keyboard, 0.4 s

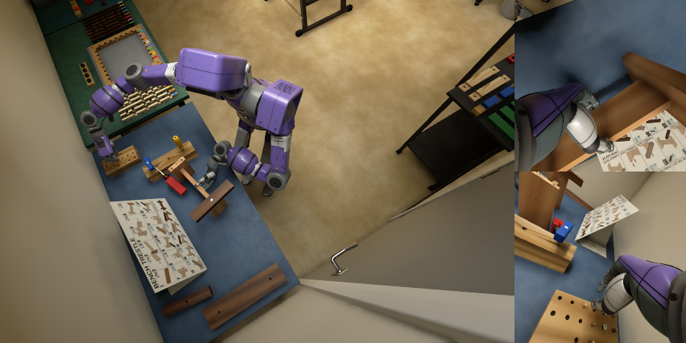R -777 1191 560, -2 100 -5, 32 -4 -95, 6, tips 15 32 125, 16 62 126, 6 43 74, -10 40 66. L -351 1220 402, -70 1 -72, -2 -100 1, 63, tips 15 -9 124, 21 -87 126, 4 -87 125, -13 -87 122. Base. Camera 2111, -6 93 36, 100 6 0

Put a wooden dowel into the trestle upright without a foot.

R> a2 f14 s1 i3 e2 l1 L> x15
